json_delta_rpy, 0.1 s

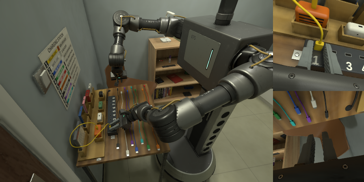R 496 -341 124, -7 -49 -87, 99 -15 0, 16. L 621 -3 50, 86 -13 -50, -14 -99 0, 22. Base. Camera 596 525 728, -20 -75 -63, -96 29 -4

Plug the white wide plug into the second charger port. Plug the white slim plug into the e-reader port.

{"left": {"position": {"x": -4.2, "y": 1.6, "z": 4.2}, "rotation": {"roll": 0.0, "pitch": 1.2, "yaw": -1.7}, "grip": 0.27}}
